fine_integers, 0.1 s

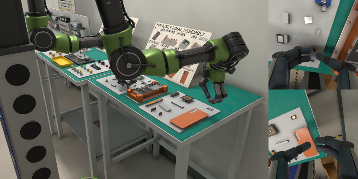R 483 -337 93, 0 0 -100, -26 -97 0, 10, tips 0 -14 129, 12 13 131, -12 13 131. L 404 108 16, 0 0 -100, 11 -99 1, 10, tips 0 14 129, 12 -13 130, -12 -13 131. Base. Camera -229 -817 527, 54 73 -43, 80 -60 -2
48349,-33730,9314,31150,-4062,23,1027,0,-1422,12914,1151,1315,13082,-1152,1315,13082,40401,10786,1618,31320,1714,42,1010,0,1417,12894,1152,-1298,13032,-1152,-1309,13057,0,0,0

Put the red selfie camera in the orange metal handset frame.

48340,-33736,9315,31153,-4062,18,1016,0,-1428,12909,1151,1261,13098,-1152,1260,13098,40389,10738,1173,31328,1832,34,1053,0,1439,12905,1152,-1326,13048,-1151,-1336,13072,3,1,1
